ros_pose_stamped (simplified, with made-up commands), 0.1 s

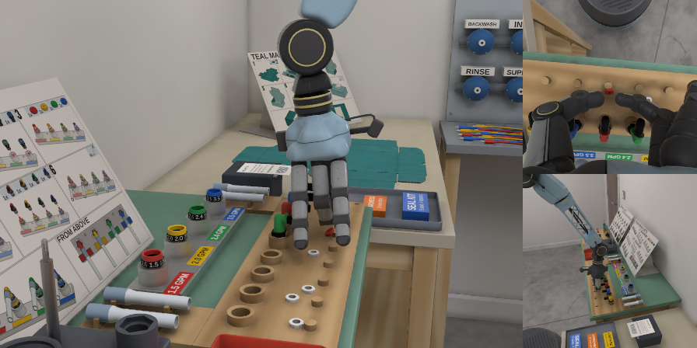R 595 -216 34, -16 5 -99, 33 94 -1, 16, tips 0 -21 157, 30 125 157, 0 19 160, -30 124 157. Camera 844 692 375, -14 -95 -28, -99 15 0
pose: {position: {x: 0.5954, y: -0.2163, z: 0.0336}, orientation: {x: -0.168, y: -0.982, z: -0.010, w: 0.084}}
gripper: {position: 0.0164}
thumb: {thumb_x: 0.0000, thumb_y: -0.0209, thumb_z: 0.1574}
index: {index_x: 0.0303, index_y: 0.1250, index_z: 0.1565}
middle: {middle_x: 0.0000, middle_y: 0.0188, middle_z: 0.1602}
ring: {ring_x: -0.0303, ring_y: 0.1241, ring_z: 0.1570}

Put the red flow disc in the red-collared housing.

pose: {position: {x: 0.5965, y: -0.2164, z: 0.0285}, orientation: {x: -0.168, y: -0.982, z: -0.015, w: 0.084}}
gripper: {position: 0.0169}
thumb: {thumb_x: 0.0000, thumb_y: -0.0208, thumb_z: 0.1574}
index: {index_x: 0.0303, index_y: 0.1251, index_z: 0.1564}
middle: {middle_x: 0.0000, middle_y: 0.0183, middle_z: 0.1600}
ring: {ring_x: -0.0303, ring_y: 0.1239, ring_z: 0.1568}
